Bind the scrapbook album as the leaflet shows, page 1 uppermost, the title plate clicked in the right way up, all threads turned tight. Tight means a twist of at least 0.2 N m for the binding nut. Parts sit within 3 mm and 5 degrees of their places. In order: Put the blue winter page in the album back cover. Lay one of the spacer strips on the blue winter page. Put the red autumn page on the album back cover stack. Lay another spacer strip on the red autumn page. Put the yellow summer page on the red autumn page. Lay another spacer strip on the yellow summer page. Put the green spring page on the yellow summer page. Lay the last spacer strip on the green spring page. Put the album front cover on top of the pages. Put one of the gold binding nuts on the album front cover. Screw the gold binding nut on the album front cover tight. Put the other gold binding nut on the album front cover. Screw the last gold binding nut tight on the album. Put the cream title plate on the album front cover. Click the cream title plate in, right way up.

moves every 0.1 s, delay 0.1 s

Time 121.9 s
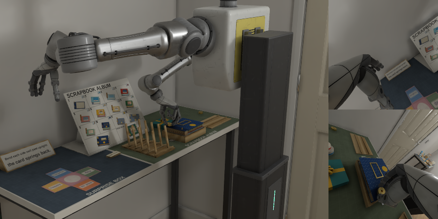C517 R501677764500600500600500497017t516534634i526566635m506567635r488546561e546584786 L385611649500600500579500438104t509510633i525388635m506387635r489387631e435555548

R502499501500547501500t498512497
R502500501500555501500t498512497e525502508
R502500501500558500500t497512497i499494498
R502500501500559500500t497511497i499495498m500495498
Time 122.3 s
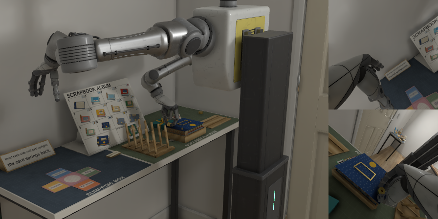C517 R501677764500600501581500441017t516533634i526566635m506567635r488547560e553585788 L385611649500600500579500438104t509510633i525388635m506387635r489387631e435554548

R502500502500559501500t497509498i499496499m500496499
R502500502500559502500t497507498m500497499e551500508
R503500502499559502500t497506498
R503500501499557501500t497505499i499496499
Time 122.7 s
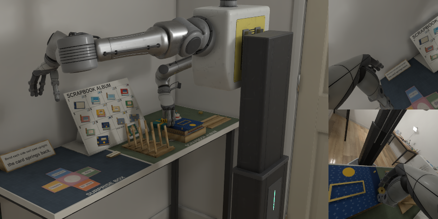C517 R501677764501600501496501400018t516534634i526567635m507568635r488547560e578586792 L385611649500600500579500438104t509510633i525388635m506387635r489387631e435554548

R503501502500554501500t498504499i499497499m500497499r501499501
R502501501501551501500t498505499i499496499m500496499
R502500500500549502500t498504499m500497499r500499502e546518487
R502500499500547502500t498503499m500496499
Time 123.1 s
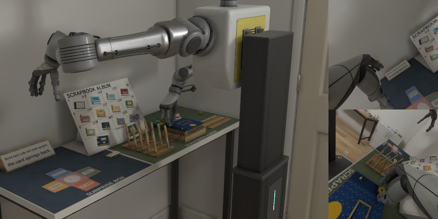C517 R501677764502600501432502426018t516534634i526568636m507568635r489546561e592585792 L385611649500600500579500438104t509510633i525388635m506387635r489387631e435555548

R502500498500550502500t498503499i499496499m500497499
R501501498501555502500t498503499i499497499r500500501e540575438
R502500499502558501500t499503499m500498499r500499502
R502500499502560501500t499505499
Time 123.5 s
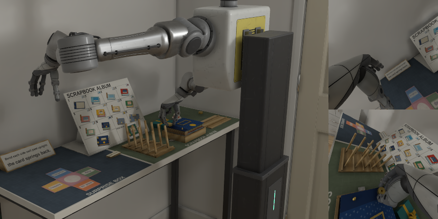C517 R501677764501600499400501492018t516532634i526567635m507567635r489546562e611607776 L385611649500600500579500438104t509510633i525388635m506387635r489387631e435555549

R501500499502560501500t499507498i499496499m500497499
R501500499502560500500t499510497i498494498m500495498r500501499
R501500500502559499500t499510497i498493498r500501498e454545430
R501500500502559499500t499510497m500495498r500501497
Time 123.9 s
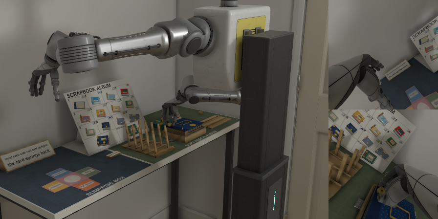C517 R501677764499600498438501579018t516533634i526567635m507567635r489546563e603640735 L385611649500600500579500438104t509510633i525388635m506387635r489387631e435555549

R501500499501559499500t499512497i499493498m500494498e437523446
R501499499501559499500t499512497m500496499
R501499499501551499500t500505499i499497499m500498499
R501499499501539498500t500499500i500501500m500501500r500500501e452499478
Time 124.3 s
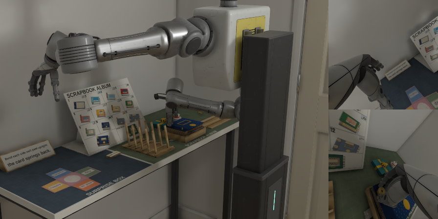C517 R501677764499600499519501598017t516533634i526566635m507566635r489546561e577646715 L385611649500600500579500438104t509510633i525388635m506387635r489387631e435555549

R501499499501524498500
Rt500499500i500501500m500501500
Rt500499500i499501500
R501499499t500498500i499502500m500502500
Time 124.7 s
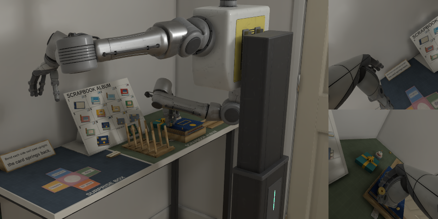C517 R501677764500600500546500589021t515531634i526568635m507568635r489546562e570646712 L385611649500600500579500438104t509510633i525388635m506387635r489387631e435555549

Rt499495500i500504500m500504500
Rt499497500i500504500
Rm500503500r500500501
R500500501i500502500m500502500r500498505
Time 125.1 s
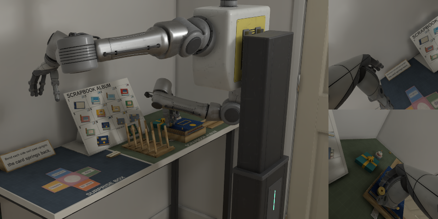C517 R501677763500600500546500589029t515527634i526573635m507571635r489546562e570646712 L385611649500600500579500438104t509510633i525388635m506387635r489387631e435555549

Rm500502500r500499506
Rr500499506
R502499500r501499505
hold
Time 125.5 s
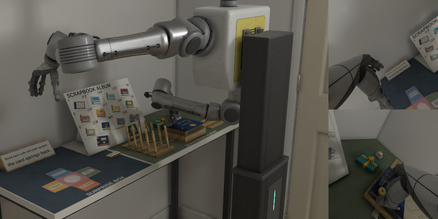C517 R501677764500600500546500589030t515527634i526574635m507574635r489545568e570646712 L385611649500600500579500438104t509510633i525388635m506387635r489387631e435555549

R502498500500497501500
R501496500500485501500r500500501
R501494501500471500500
R502493501500456500500e547498531
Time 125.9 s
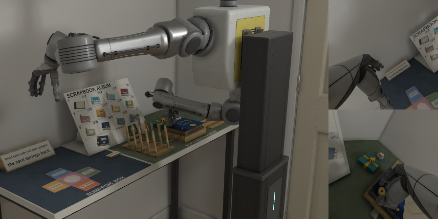C517 R501676764500600500532500595030t515527634i526574635m507574635r490544571e577646715 L385611649500600500579500438104t509510633i525388635m506387635r489387631e435555549

R503494501500446500500e559492543
R503496500499442500500e562484550
R502498500499441501500e558474556
R502499500499441501500
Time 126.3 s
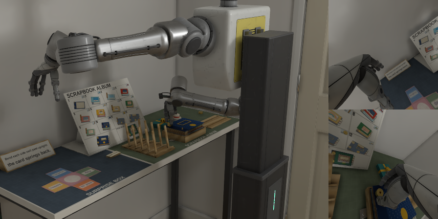C517 R501674764501600501466500594030t515527634i526574635m507574635r489544571e595643730 L385611649500600500579500438104t509510633i525388635m506387635r489387631e435555549

R502499500499442501500
R501499500499441501500e528442575
R501499501498441501500
R502498502498442501500
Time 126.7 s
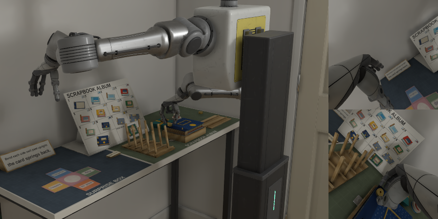C517 R501674763501600502406501533030t515527634i526574635m507574635r489544571e612624758 L385611649500600500579500438104t509510633i525388635m506387635r489387631e435555549

R502498502498443500500
R502497503498447500500e459427558
R501497505498451500500
R500497503498451500500e451466524
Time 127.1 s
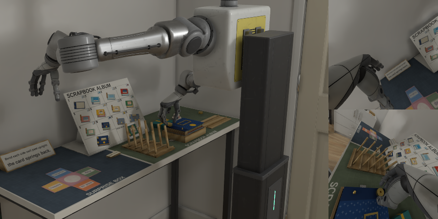C517 R501675764501600502412502452030t515527634i526574635m507574635r489544571e604593786 L385611649500600500579500438104t509510633i525388635m506387635r489387631e435555549

R500497501498448499500
R499497498498445499500
R499496499499443499500
R499497499499441499500
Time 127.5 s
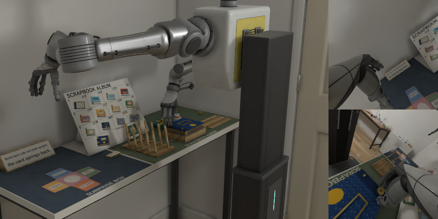C517 R501674764499600501479501402030t515527634i526574635m507574635r489544571e579585793 L385611649500600500579500438104t509510633i525388635m506387635r489387631e435555549

R499498499500441499500e441501493
R499499499500441499500
R499498499501441498500t500501500
R500500499501441498500t501504500i500496500m500497500
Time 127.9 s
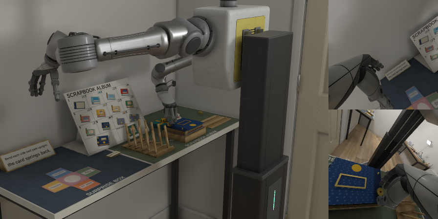C517 R501674764498600500553500415030t515527634i526574635m507574635r489544571e563586791 L385611649500600500579500438104t509510633i525388635m506387635r489387631e435555549

R500503500501441499500t501505500i500495500m500496500e462498488
R500505500501449499500t501505500i500495500m500496500
R500505500501460500500i500496500m500496500
R501504500501475500500t500505498i499497499m500498499r500500499
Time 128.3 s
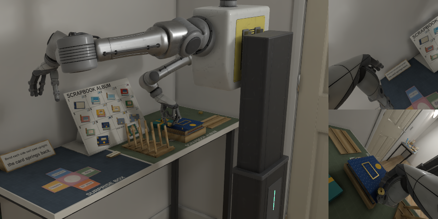C517 R501676764500600499599500488021t516532634i526569635m507570635r489544571e547585786 L385611649500600500579500438104t509510633i525388635m506387635r489387631e435554548

R501502500501491500500t501513496i499494498m500495498r500500497
R501501500501507500500t502521493i498491497m500492497
R501500500500519500500t502521493i499490497m500491497r500500497
R501500501500533500500t502520493r500500497
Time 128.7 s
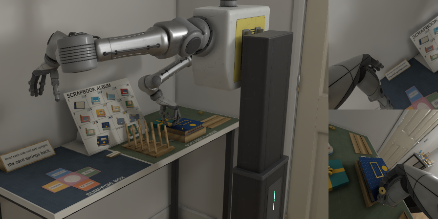C517 R501677764500600500600500498018t516534633i525568635m507569634r489544569e547586785 L385611649500600500579500438104t509510633i525388635m506387635r489387631e435554548

R502500501500548500500t501520493m499490496r500500497
R502500500500556501500t501519494r500500497e525502508
R502500500500558501500t501519494r500501497
R501500501500559501500t501519493r500501497
